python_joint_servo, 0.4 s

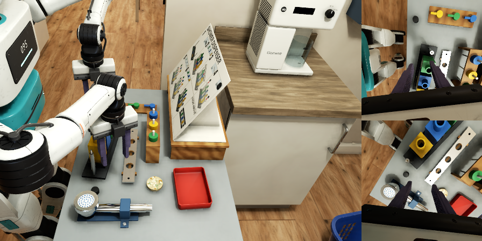R joints 102 43 -103 116 -84 83 -47, 397 -164 955, -1 -1 -100, 88 47 -1, 60. L joints 111 26 -103 124 103 -76 16, 320 64 981, 0 -1 -100, 98 21 0, 48. Torso joints 384. Base. Camera 481 -770 1638, 13 75 -65, 99 -8 10
right.servo_j([1.775, 0.749, -1.793, 2.020, -1.464, 1.443, -0.814])
right.gripper.move(0.060)
left.servo_j([1.930, 0.448, -1.804, 2.157, 1.802, -1.332, 0.283])
left.gripper.move(0.048)
torso.move(0.384)
base.move(0.000, 0.000, 0.000)

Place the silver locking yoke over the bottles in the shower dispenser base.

right.servo_j([1.666, 0.412, -1.816, 1.759, -1.519, 1.349, -0.310])
left.servo_j([1.958, 0.812, -2.005, 2.402, 1.647, -1.284, 0.831])
left.gripper.move(0.045)
